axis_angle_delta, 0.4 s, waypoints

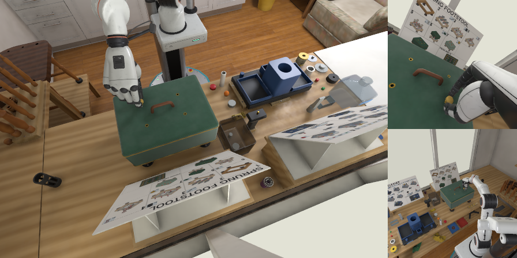R 662 -291 253, 5 -2 -100, 97 -25 5, 7, tips 22 46 176, 22 86 178, 10 64 92, -15 60 82, -31 59 74. Base. Camera 1123 -218 798, -44 13 -89, 33 94 -2

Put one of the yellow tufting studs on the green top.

position: 0.0 0.0 -0.5; gripper: 0.0; thumb: 0.1 0.5 -0.1; index: 0.0 -0.4 -0.1; middle: 0.0 0.0 0.0; ring: 0.0 0.0 0.0; little: 0.1 0.0 0.0
base: 0.0 0.0 0.0
